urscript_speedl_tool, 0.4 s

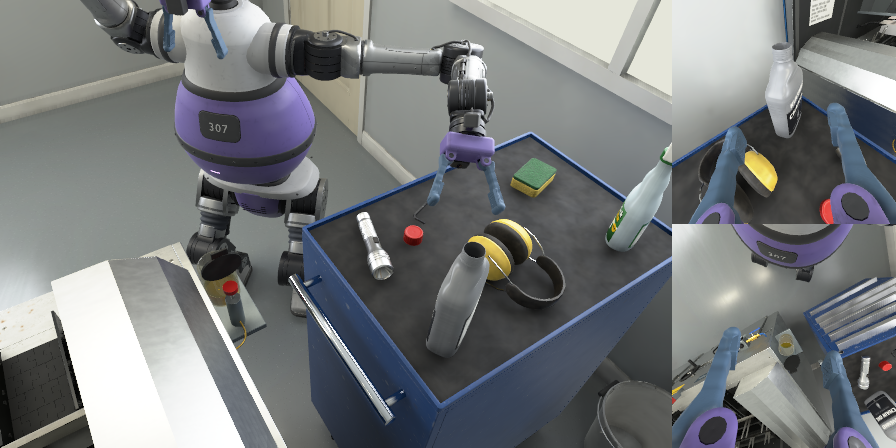R -278 492 957, 0 100 0, 97 0 -24, 100. L 231 599 625, -9 42 -90, -99 -14 3, 100. Camera 1746, 1 72 69, 100 -1 0

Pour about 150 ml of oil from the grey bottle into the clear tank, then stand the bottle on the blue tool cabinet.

speedl(in_tool([0.000, 0.000, 0.000, 0.00, 0.00, 0.00]), a=5) # right
rq_move(0) # right
speedl(in_tool([0.019, 0.016, 0.067, 0.04, 0.13, 0.32]), a=5) # left
rq_move(0) # left
